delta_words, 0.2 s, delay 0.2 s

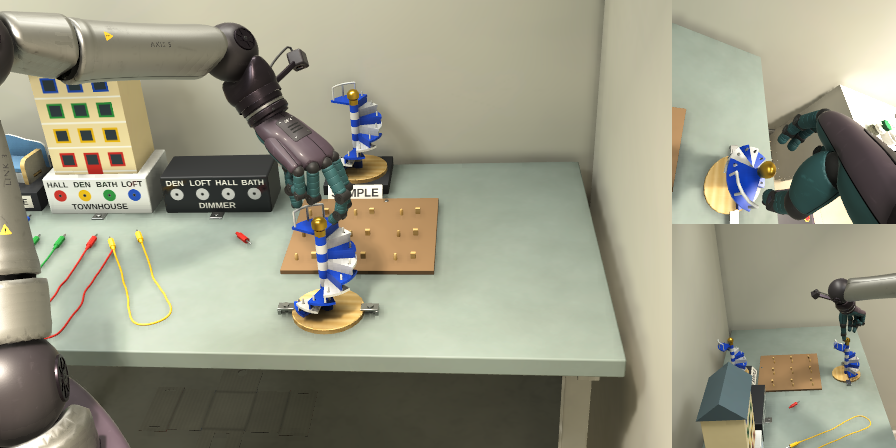R -74 568 1043, 0 100 0, 78 0 -63, 57, tips 14 11 124, 24 83 125, 6 83 125, -10 41 65, -22 40 58. Base. Camera 1549, -4 50 87, 100 8 0

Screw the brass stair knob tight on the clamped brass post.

R left 27 up 62 near 32 tipnear 4 ccw 21 tipright 7 open 3t500498500i500501500m500501500r500500501l501499501 B500500500
